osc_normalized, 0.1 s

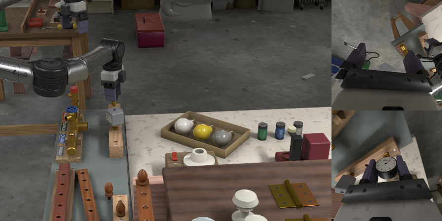R 584 -81 97, 0 0 -100, 39 92 0, 46. L 445 151 283, 0 -2 -100, 67 -74 2, 94. Base. Camera 588 -1935 927, 9 90 -44, 100 -10 0

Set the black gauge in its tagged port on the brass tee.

[-0.062, -0.035, 0.114, 0.001, -0.003, 0.190, 0.25, 0.000, 0.000, 0.000, 0.000, 0.000, 0.000, -1.00, 0.000, 0.000, 0.000]
